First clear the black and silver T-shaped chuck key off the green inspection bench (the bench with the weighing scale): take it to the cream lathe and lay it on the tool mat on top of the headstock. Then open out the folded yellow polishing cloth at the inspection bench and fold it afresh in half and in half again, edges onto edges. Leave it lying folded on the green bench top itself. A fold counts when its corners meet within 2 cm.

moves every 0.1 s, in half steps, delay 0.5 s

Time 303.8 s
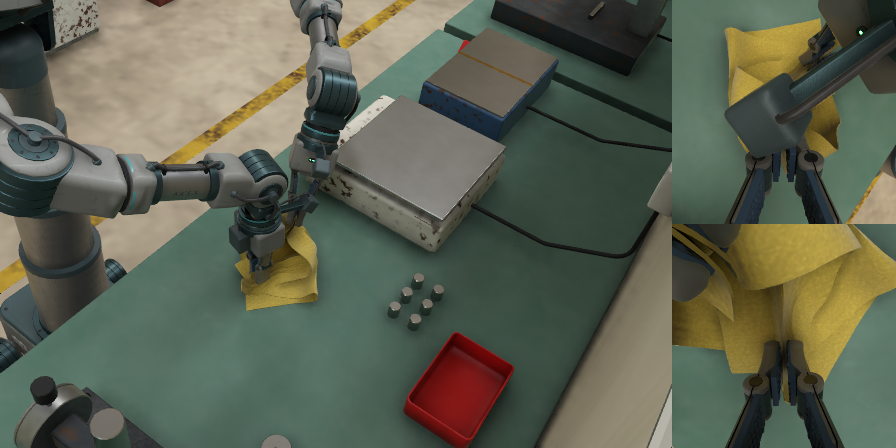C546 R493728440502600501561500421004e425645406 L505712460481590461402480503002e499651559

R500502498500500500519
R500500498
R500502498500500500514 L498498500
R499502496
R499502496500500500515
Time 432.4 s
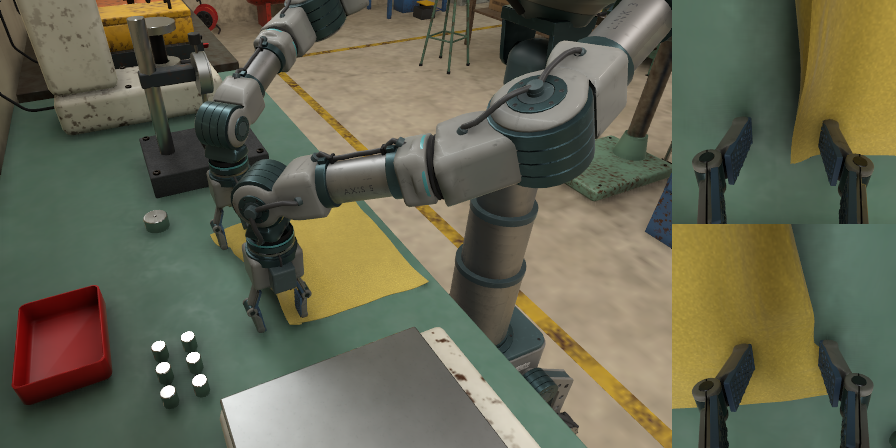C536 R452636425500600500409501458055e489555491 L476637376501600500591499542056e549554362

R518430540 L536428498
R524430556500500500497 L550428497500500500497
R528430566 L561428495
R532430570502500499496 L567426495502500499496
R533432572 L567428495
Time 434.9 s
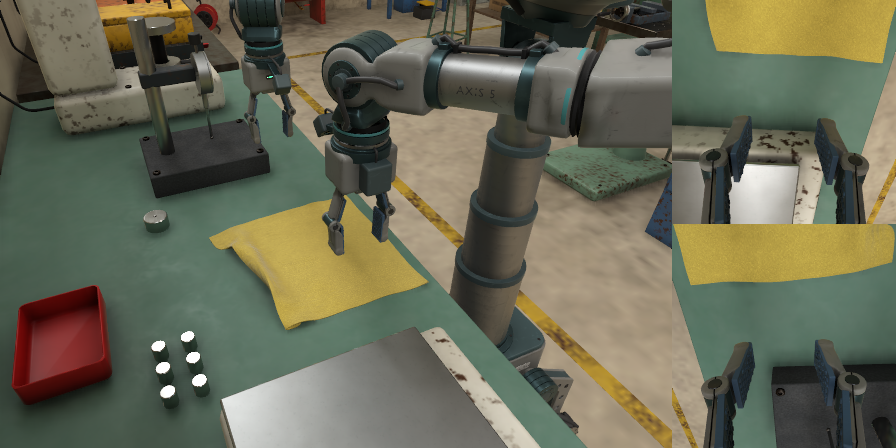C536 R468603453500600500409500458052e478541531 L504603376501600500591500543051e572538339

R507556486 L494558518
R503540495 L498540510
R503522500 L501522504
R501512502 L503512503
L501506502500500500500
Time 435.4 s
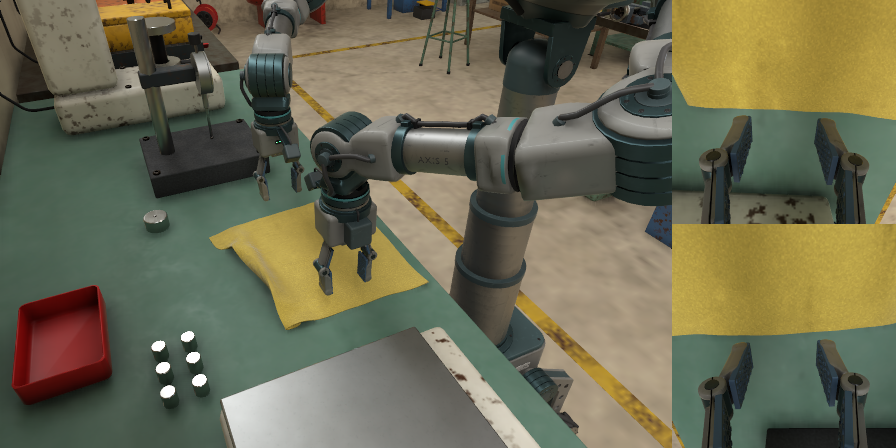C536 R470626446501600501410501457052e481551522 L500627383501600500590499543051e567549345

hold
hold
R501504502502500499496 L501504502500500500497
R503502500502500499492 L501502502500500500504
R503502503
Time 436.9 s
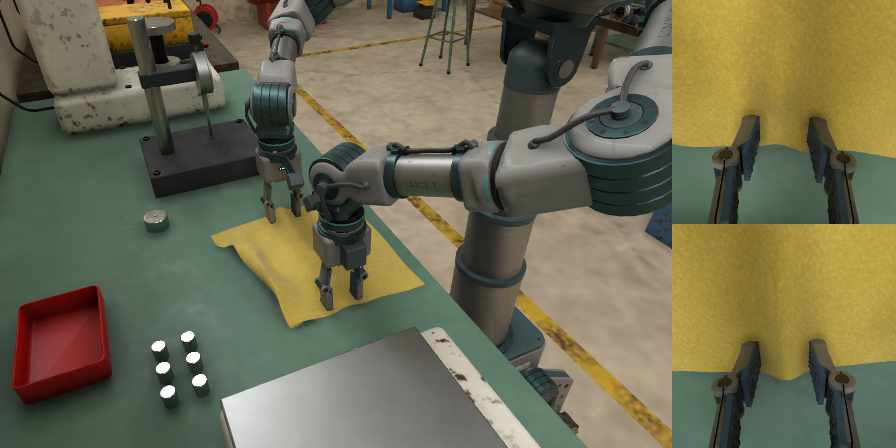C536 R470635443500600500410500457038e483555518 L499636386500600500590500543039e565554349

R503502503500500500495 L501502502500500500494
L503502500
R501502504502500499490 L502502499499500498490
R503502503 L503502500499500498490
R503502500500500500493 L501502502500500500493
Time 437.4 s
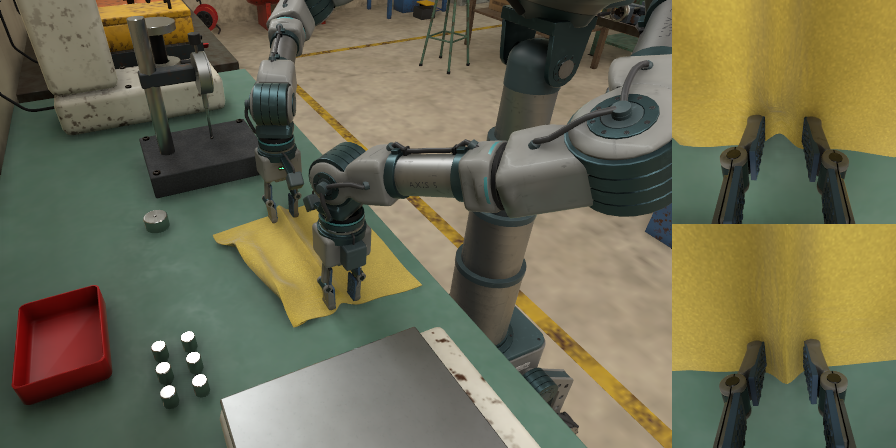C536 R470635443500600500410500457026e483555518 L499636386500600501590499543027e565554349

R501502502
R501502504500500500495 L503502500500498500495
R503502503
L503502500500500500500
hold
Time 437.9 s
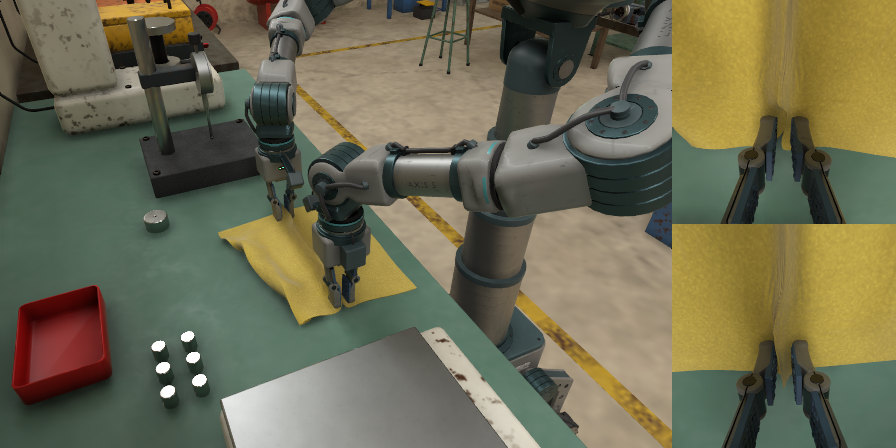C536 R470635443500600500410500457009e483556518 L499636386501600500590499543011e565554349

hold
hold
L503500500500500500510
L503500500500500500520
hold
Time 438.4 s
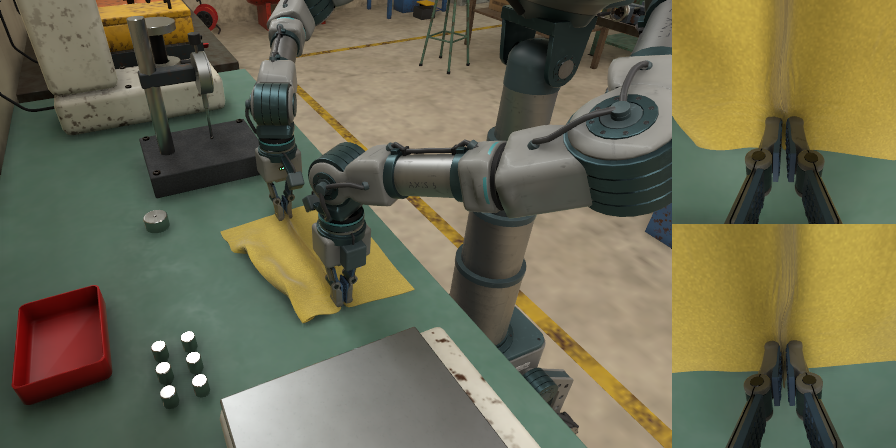C536 R470635443500600500410500457002e483556518 L499636386500600501590500543003e565554349

L501502502499500498515
L503502500
L503502500500500500513
hold
L503502500500500500512
L503502500
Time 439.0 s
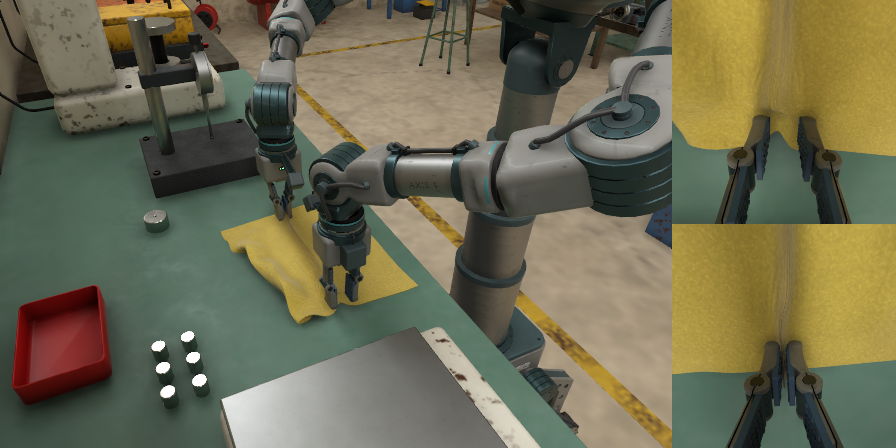C536 R470635443500600500410500457002e483556518 L499636386500600501590500543023e565554349

L503502500500500500506
L501502502
hold
L501498502
R503500500 L501494502
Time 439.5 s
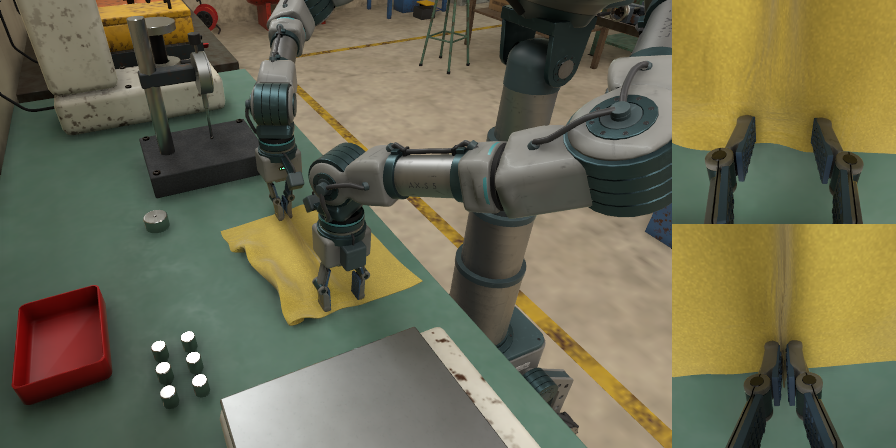C536 R470635443500600500410500457002e483556518 L499637386500600500590500543052e565554349

R503496500 L501484502501498502500
R503488500 L501474502504498502497
R504474499 L501468504508500503500e505482488
R505460496 L500466506511500506500
R503454497 L500466506514500507500
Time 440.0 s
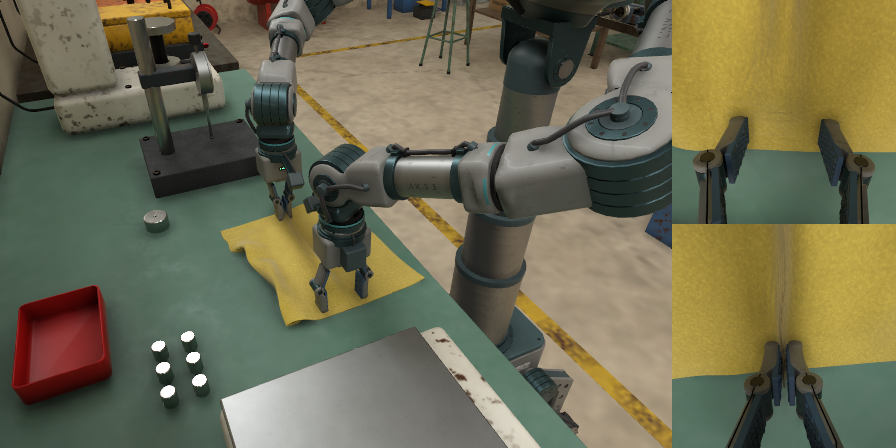C536 R470635443500600500410500457002e483556518 L499637386500600500590499543057e565554349

R505452496 L500466506514500507500
R505454496 L500466506514500507500
R505456496 L500470506514500507500
R503466497 L500476506510500505497
R502478499 L501484504505500503500
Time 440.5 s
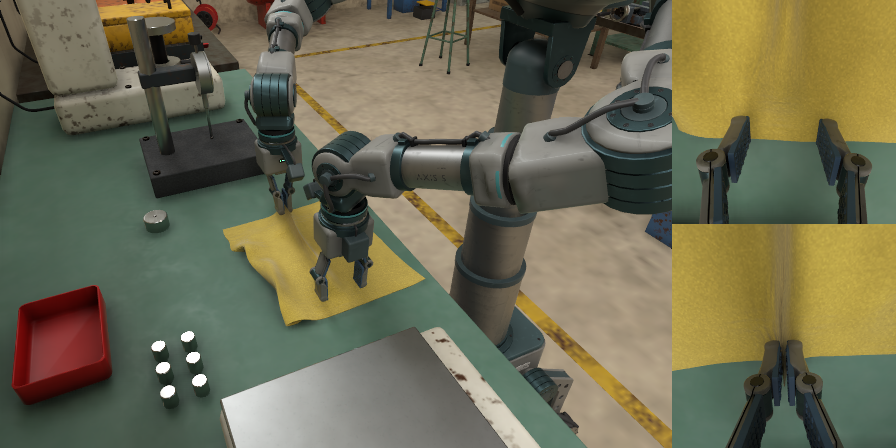C536 R471629442500600500410500457002e482553519 L499630387496600508590500543054e568550345

R501488502
hold
hold
hold
hold
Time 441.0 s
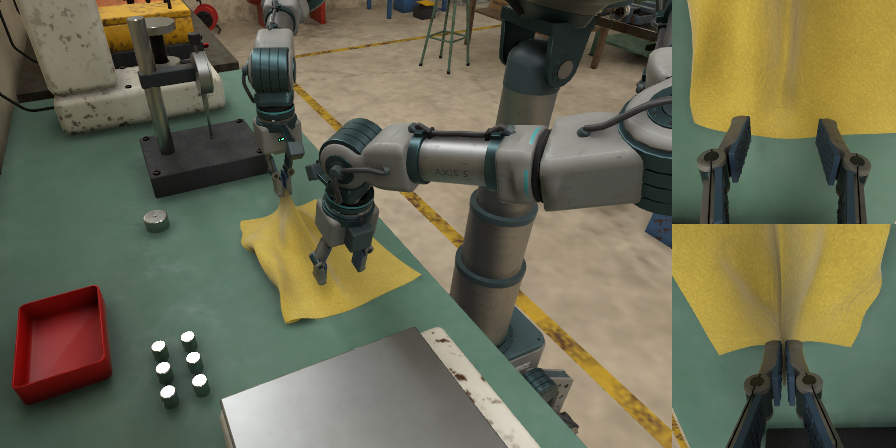C536 R471619441500600500410500457002e480549519 L498623387491598518590500544051e572549342

hold
R503502503 L500502506499502498500
R501506504e499498493 L496510511495502497500
R500510506 L493520517488500495500
R498512504 L490530519482500492500
R500512506 L491536521483500493500
R500508506 L494536518488500495500
R501502504 L499534511
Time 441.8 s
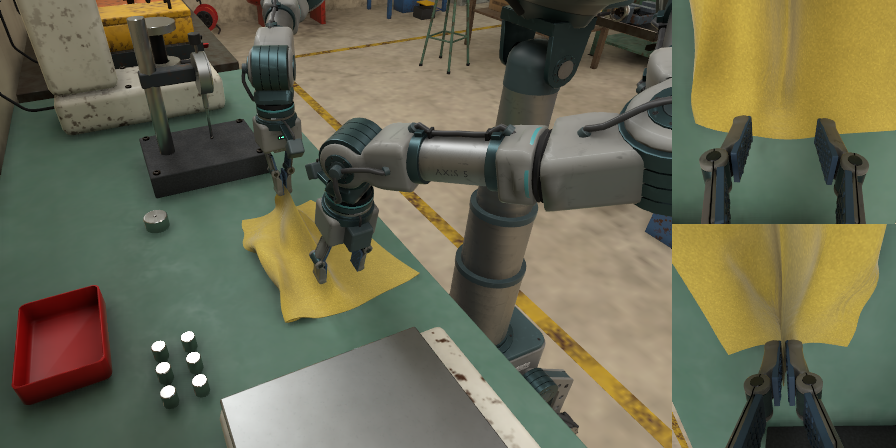C536 R471620441500600500410500457002e480549519 L498624388493598517590499543051e571549343

L500528506
L501518502
L503508500
L503502500
L503502500500500500497
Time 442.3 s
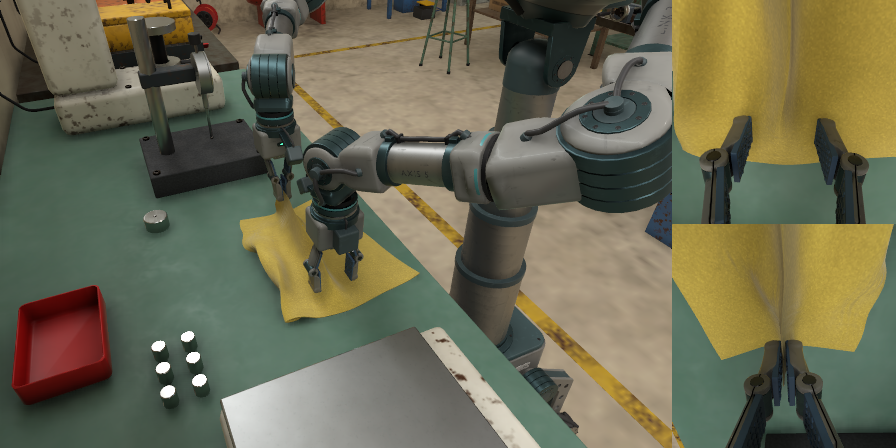C536 R471623442500600500410500457002e480550519 L496634392498600506590499543051e563554350

L503502500499500498496
L503502500499500498509
hold
hold
hold
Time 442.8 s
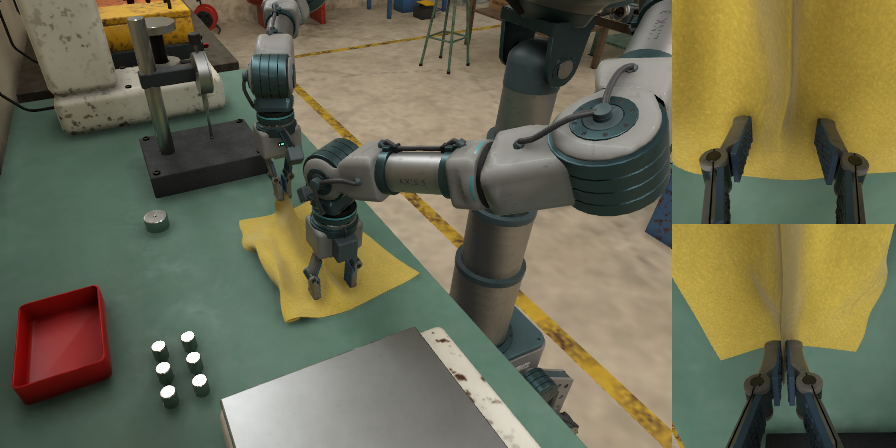C536 R471623442500600500410500457002e480550519 L496637393497600506590500543051e562555351

hold
hold
R502498499
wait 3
L503500503500500500496
L503498503500500500493
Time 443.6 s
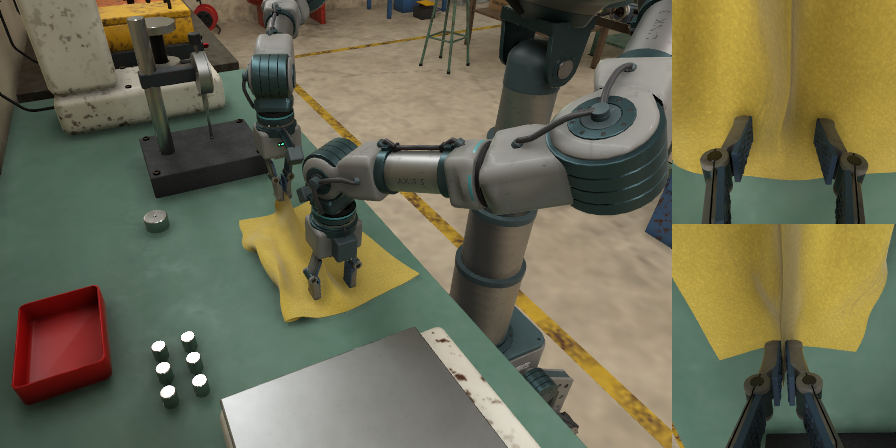C536 R471623442500600500410500457002e480550519 L496637392498600505590500543050e562555351

L504498502
L504500499502500499497
L503500500
L503500500500500500496
hold
L503500500500500500497
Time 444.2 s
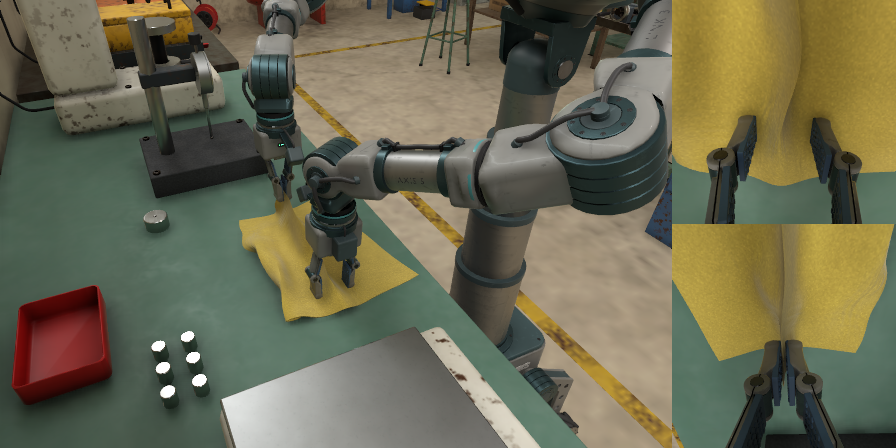C536 R471623442500600500410500457002e480550518 L496637393498600505590500543043e562555351

hold
L504498502500500500496
hold
L503500500502500499495
hold
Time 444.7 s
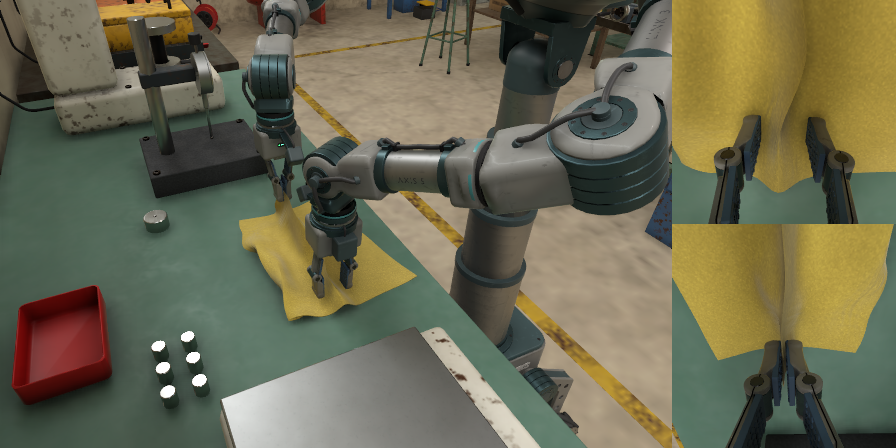C536 R471623442500600500410500457002e480550519 L496636393498600505590500543037e562555351

L501498502500500500494
L503498500
L503498500500500500492
hold
L503498503500500500494
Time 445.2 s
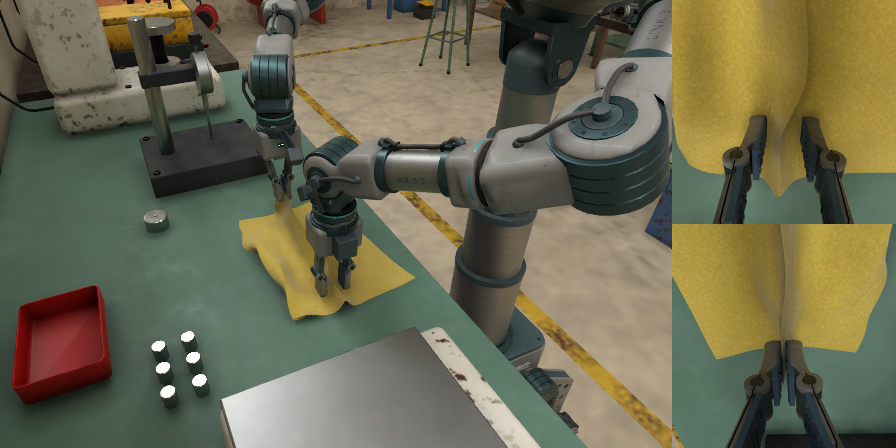C536 R471623442500600500410500457002e480550519 L496636393498600505590500543025e562555351

L501498502
L503500500
L501498502
hold
hold
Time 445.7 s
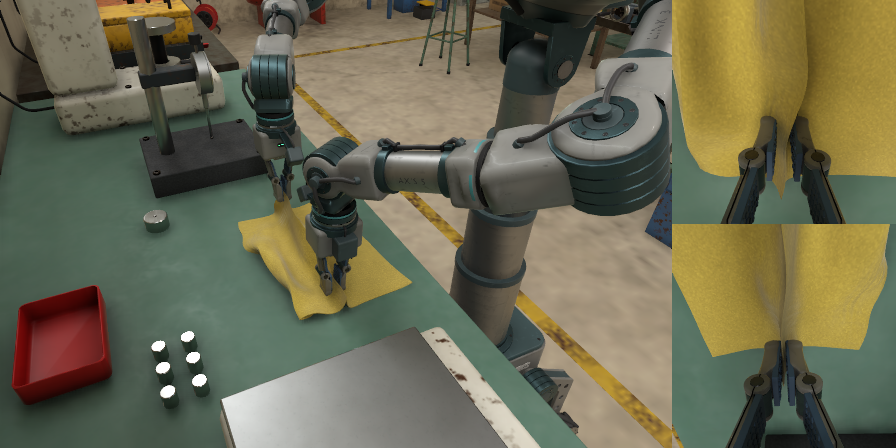C536 R471623442500600500410500457002e480550519 L496636392498600505590500543011e562555351

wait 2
R501496502500498500500 L501492502
R503496503 L503482503497500500500
R504494505500498500500 L504466502496498498500
R507492508 L508454503495498497500
R512484511500498500500 L514446507495498497500
R519476513 L519442510496498498500e500472487
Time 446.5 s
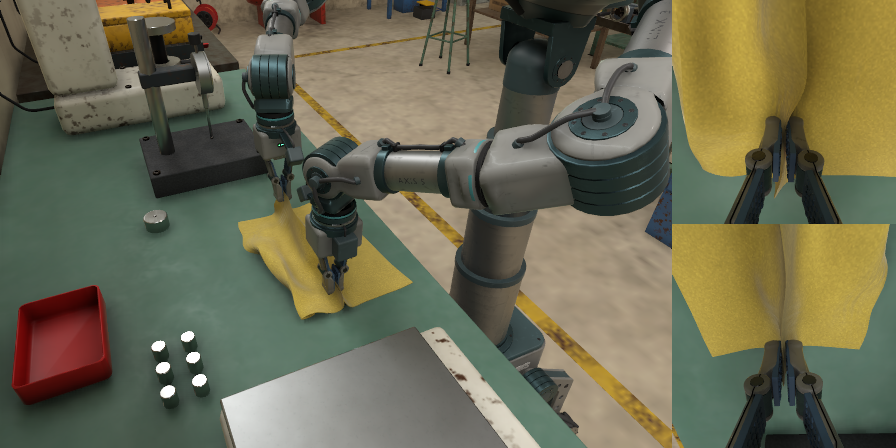C536 R471623442500600500410500457002e480550519 L496636393498600505590500543003e562555351

R527468516 L527438513e504468483
R533460519 L533440514
R535452520 L534440515499502498500
R535448520500502497500 L533438514499504498500
R534444518500504497500 L530438514
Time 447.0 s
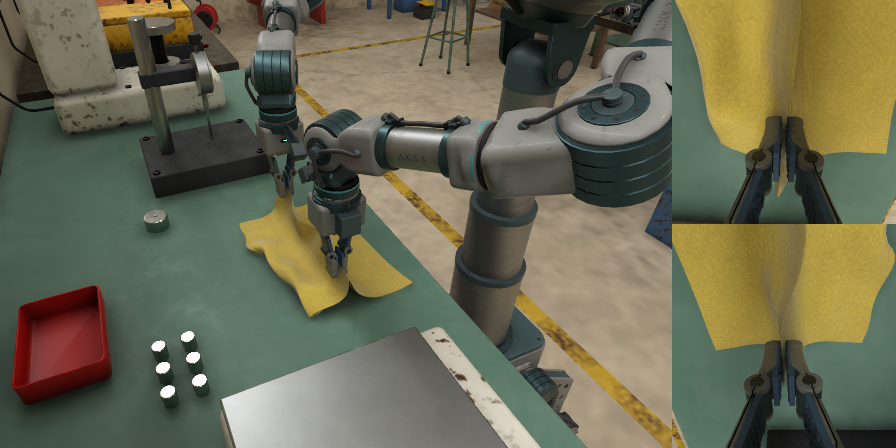C536 R473620443500600500411500455002e480548521 L498625394500600501590500544003e562549348

R533440517500504500500 L526438512502504499500
R534440515500504500500 L525442513502506499500
R531444515502504499500 L523446512
R523458512502504499500 L519458507499504498500
R515472508 L512472505
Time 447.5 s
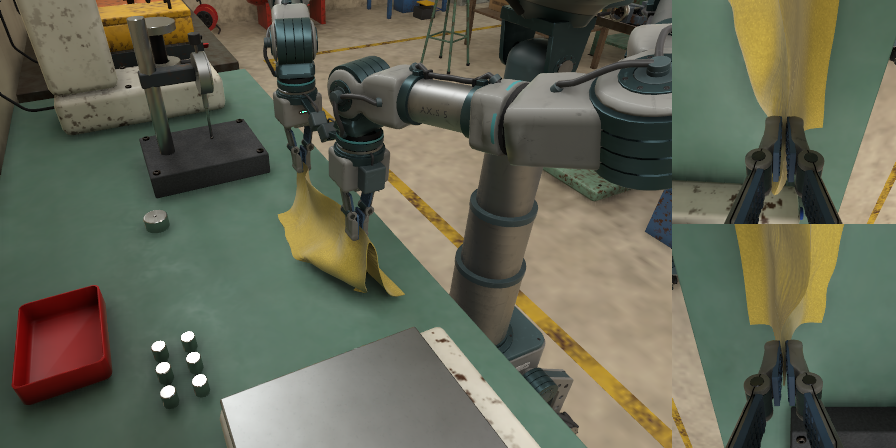C536 R481609448501600500410500456002e479545526 L506610397500600500590500543003e565543344

R507486505 L505486503
L503494503
R501498502
hold
hold
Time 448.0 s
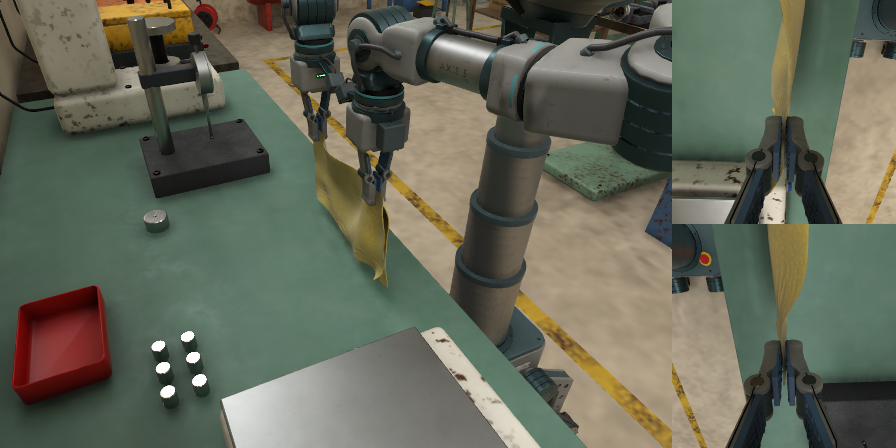C536 R489596451500600500409500460002e478539530 L511597399500600500592500539003e567537341

hold
hold
hold
hold
hold
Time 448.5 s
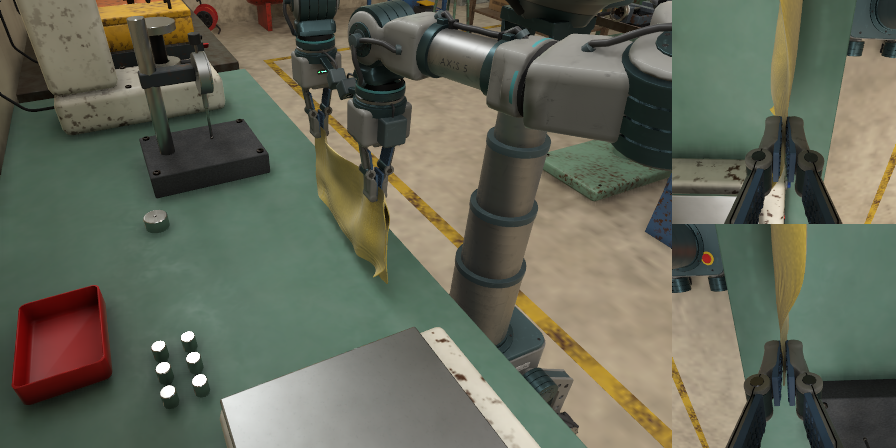C536 R489595451501600500409501460002e478539530 L511596399500600500592500539003e567537341

hold
hold
hold
hold
hold
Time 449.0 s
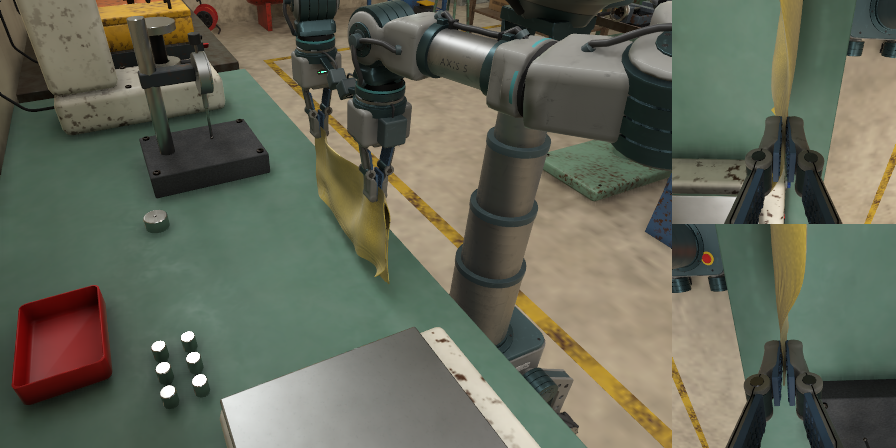C536 R489595451501600500409501460002e478539530 L511596399500600500592499539003e567537341

R507496502500506500500 L496496501500506500500
R512496505500512500500 L490496501500512500500
R521496506500520500500e498496501 L480496499500520500500
R528496508500530500500 L472496495498528501500
R532494509500534500500 L466494495500532503500
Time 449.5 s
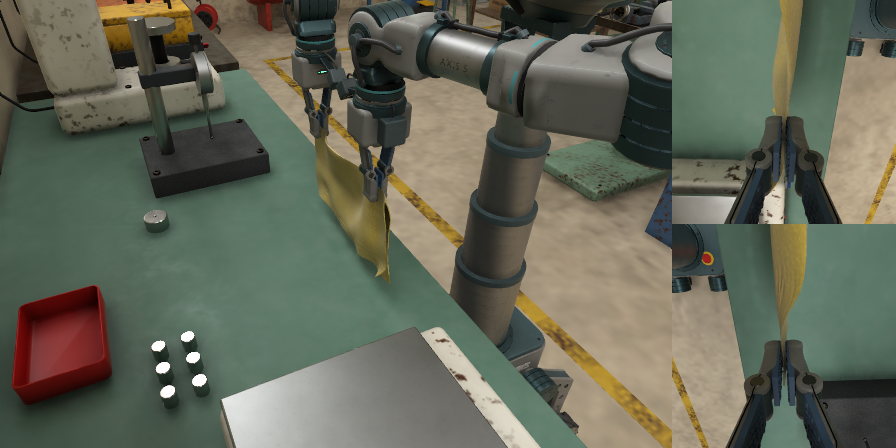C536 R489595451501600500409501460002e478539530 L511596399500600500592499539003e567537341

R535494510500536500500 L465494496500534503500
R533496508500536500500 L465494499498536501500
R534496505500536500500 L466494500498536501500
R533494501500538500500 L464494504500536500500e472488516
R534496497500538500500 L464496507500536500500
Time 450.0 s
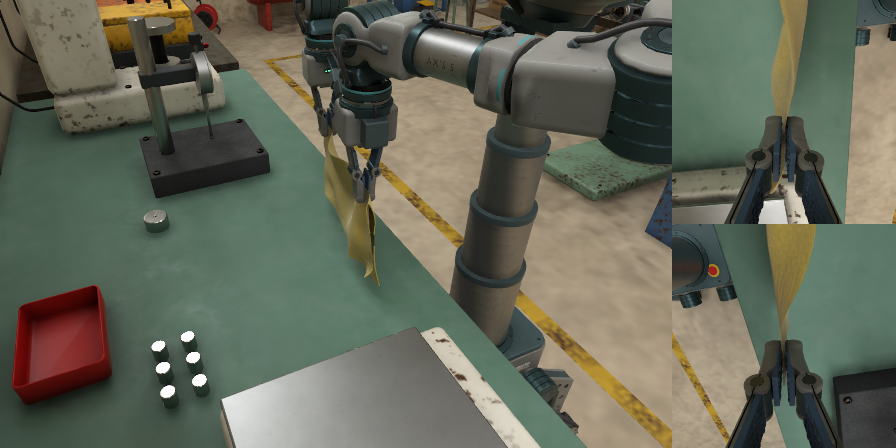C536 R494595452500600500402500480002e478540530 L505596398500600500598500520003e564536343

R536496496502536499500 L464496507498536501500
R536496496502536499500 L465496509498536501500
R533496493500536500500 L465494512500536503500
R531496490500536500500 L468496515501536502500
R531498487500538500500 L469496519500536500500
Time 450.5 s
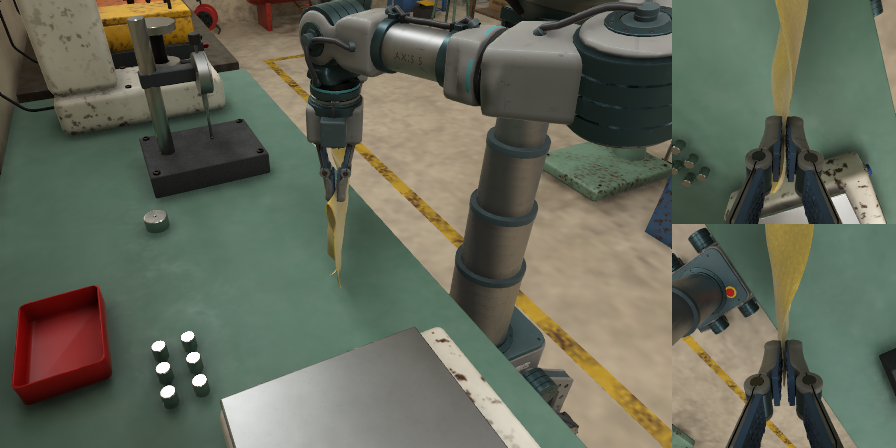C536 R503594453500600500401500515002e478543528 L495595398500600500599500486003e557534347

R529498485500538500500 L470498520498536501500
R528500484500536500500 L470498520498536501500
R530500482500536500500 L470500520500536503500
R527500479500536500500 L473500524500536503500
R523500478498536501500 L475502527500536500500
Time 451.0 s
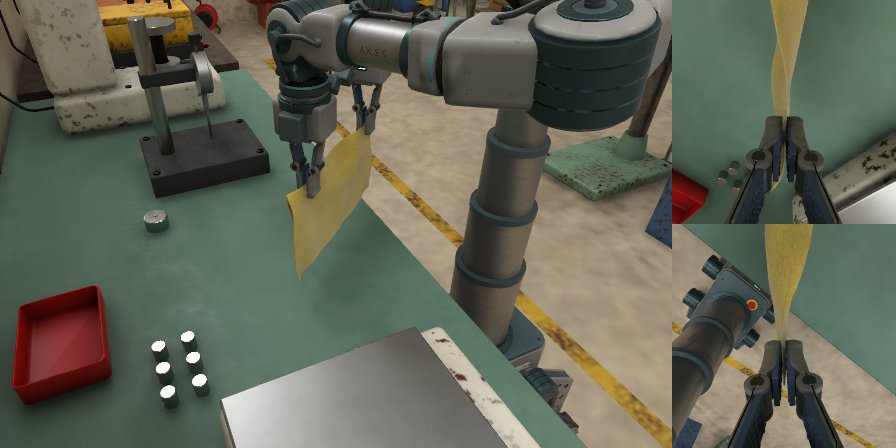C536 R510594451500600500410500543002e479546524 L486595401500600501590500457003e551534352

R522502476498538501500 L478502530500538500500
R520504475499538498500 L479504531498536501500
R521508472499534498500e509510468 L483508526498534501500
R521516469500530500500e504498468 L486514517501530502500
R522530465500522500500e506494461 L497528500501522502500
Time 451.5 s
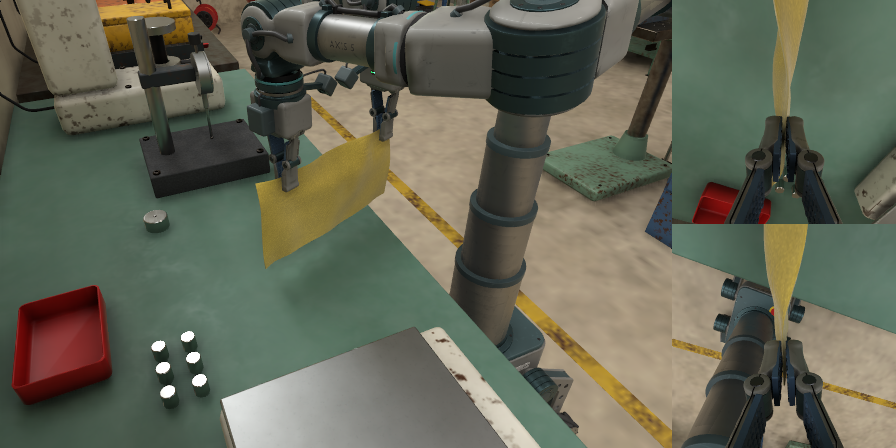C536 R518595445500600500432500573002e481551514 L477596407500600500568500427003e542534360

R524542458500514500500e514508459 L510542478498514501500
R527548448 L522550455
R530552440 L528552441
R533552434 L533552434e537518463
R535550433 L533550434501500502500
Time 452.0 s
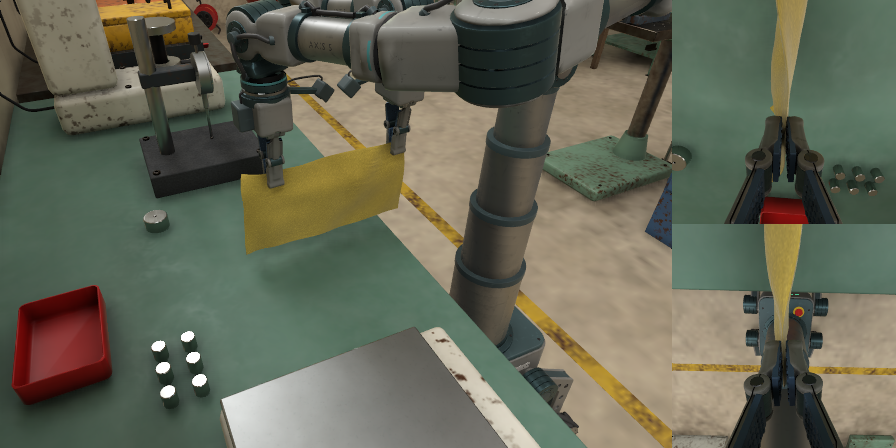C536 R522599437500600500455500589002e483553506 L473599413500600500545500411003e538535366

R533550434 L532550436
R532552436 L530552437
R531552439 L530552440
R528550444 L530550443
R526544451 L525544449
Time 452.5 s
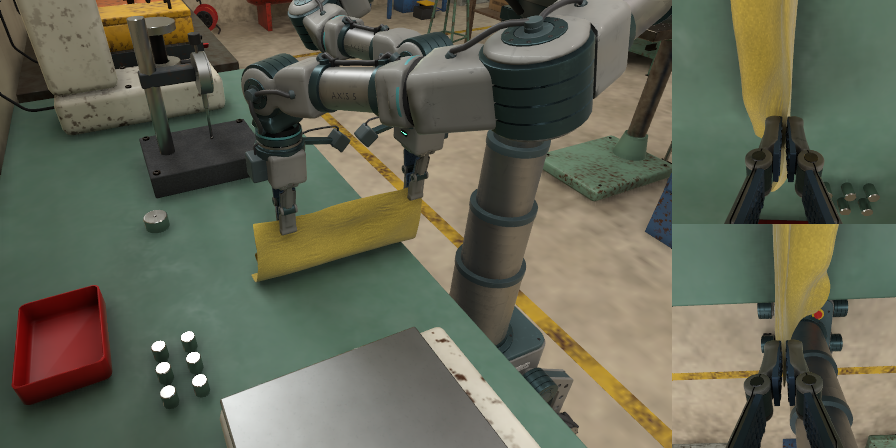C536 R529613422500600501459499591002e490558492 L479614399500600500541500409003e545540360

R523536459 L520534459
R516524473 L515522474
R508512485497500500510 L511512485500500500506
R505506493497500500506 L505502493
R503500495500500500523 L503496495499500498522
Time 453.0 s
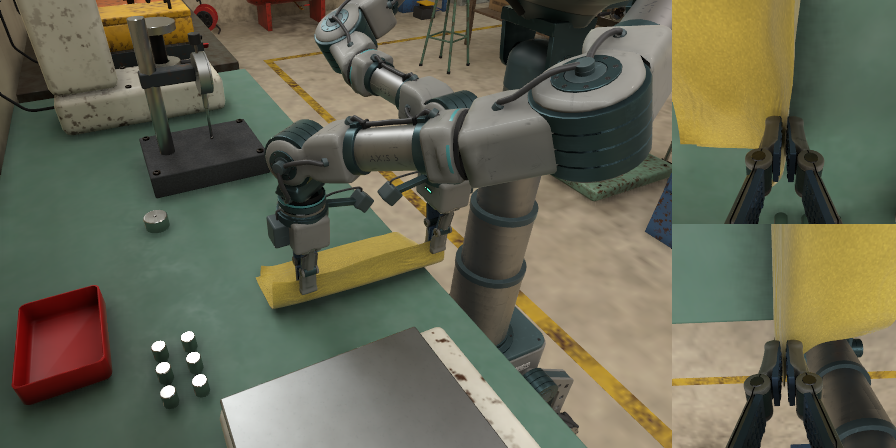C536 R537627405500600501459499591002e503565477 L487628382500600500541501409003e555546352

R506494492 L506494492
R508492488500500500536 L508494488500500500528
R508488488 L510486487
R506478489498498501511 L508478488498500501513
R502464496 L502462496e502478490
